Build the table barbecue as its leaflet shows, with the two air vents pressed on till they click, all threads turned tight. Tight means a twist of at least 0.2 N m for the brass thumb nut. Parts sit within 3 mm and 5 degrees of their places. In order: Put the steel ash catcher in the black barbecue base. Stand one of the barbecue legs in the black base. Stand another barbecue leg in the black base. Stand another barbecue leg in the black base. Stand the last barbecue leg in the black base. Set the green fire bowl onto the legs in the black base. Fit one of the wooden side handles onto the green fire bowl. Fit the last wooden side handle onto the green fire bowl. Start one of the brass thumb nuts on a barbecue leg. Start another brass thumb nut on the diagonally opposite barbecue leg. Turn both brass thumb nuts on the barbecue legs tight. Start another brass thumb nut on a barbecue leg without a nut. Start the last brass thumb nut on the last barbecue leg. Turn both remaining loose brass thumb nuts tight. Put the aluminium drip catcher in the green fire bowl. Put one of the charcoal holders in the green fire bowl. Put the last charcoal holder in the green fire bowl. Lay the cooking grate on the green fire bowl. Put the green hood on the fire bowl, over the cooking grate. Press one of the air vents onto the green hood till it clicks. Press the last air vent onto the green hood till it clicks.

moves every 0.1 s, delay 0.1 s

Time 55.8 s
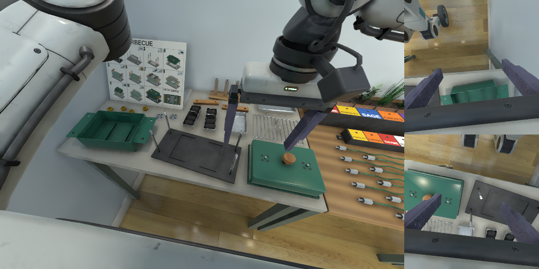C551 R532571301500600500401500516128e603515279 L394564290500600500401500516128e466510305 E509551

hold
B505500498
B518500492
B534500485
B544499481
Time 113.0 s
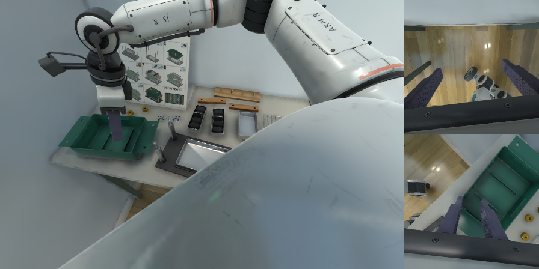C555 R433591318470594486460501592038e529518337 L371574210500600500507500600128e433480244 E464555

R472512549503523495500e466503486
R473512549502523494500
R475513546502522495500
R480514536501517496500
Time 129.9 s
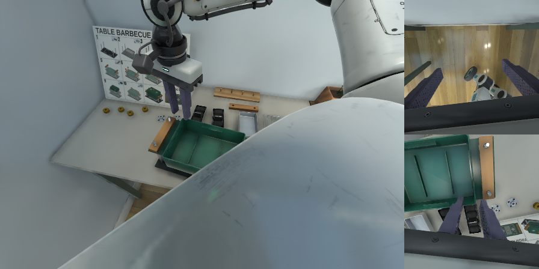C555 R486585331499600501419499559044e558509337 L371574210500600500507500600128e432480244 E464555

R550514535500525499500e548516493
R550517535500525500500e545518490
R550519535500525500500
R548521535500525499500
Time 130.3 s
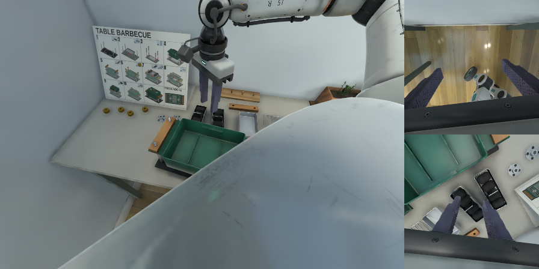C555 R509592347499600500447499585048e580515334 L371574210500600500507500600128e432479244 E464555

R548522535500525499500
R548524535500524499500
R547524534501524499500
R546526533501524500500
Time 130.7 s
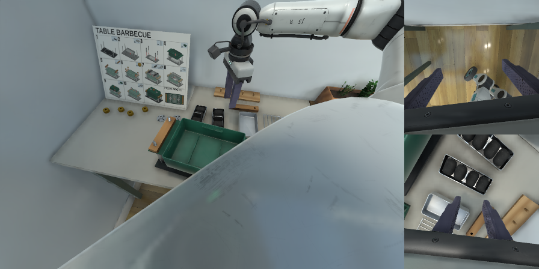C555 R530602362500600499482501598048e595524328 L371574210500600500507500600128e432479244 E464555

R544527532501522500500
R536525526501518500500
R526521518500513499500
R513512510500507499500
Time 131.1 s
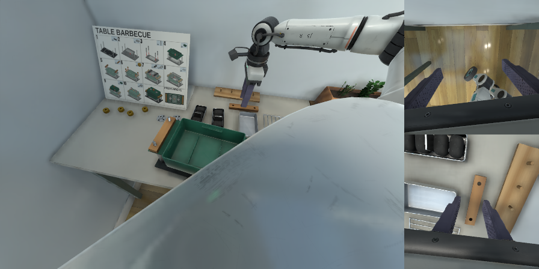C555 R547613374500600500513500599048e601530324 L371574210500600500507500600128e432479244 E464555

R503503504501502500500
hold
hold
hold
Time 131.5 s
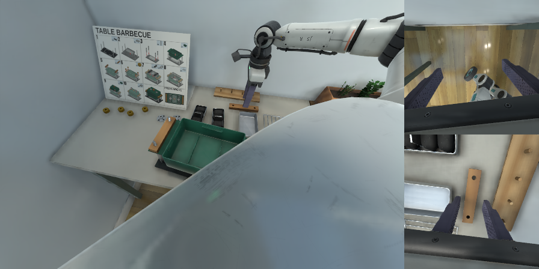C555 R549615376500600500517500599048e601531324 L371574210500600500507500600128e433479244 E464555

hold
R499511499
R499521498
R499521499
R500516500500500500460
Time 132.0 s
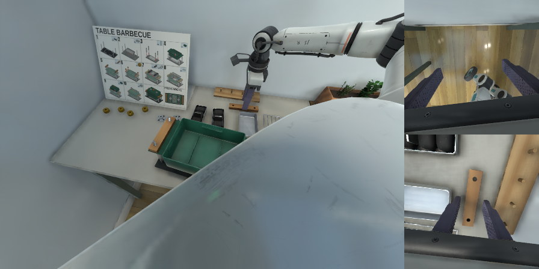C555 R549619375500600500517500599048e601531325 L371574210500600500507500600128e433479244 E464555

R500510500500500500460
R500504500500500500460
R500501500500500500460
hold
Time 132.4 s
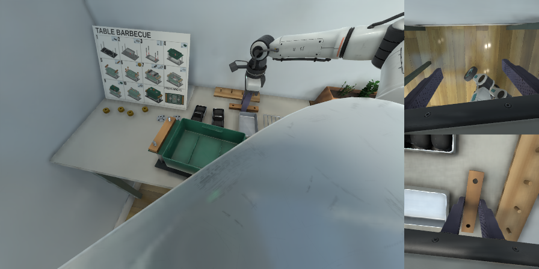C555 R549624375500600500517500599027e600532326 L371574210500600500507500600128e433479244 E464555

hold
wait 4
R500485500
R500468500
R500454500
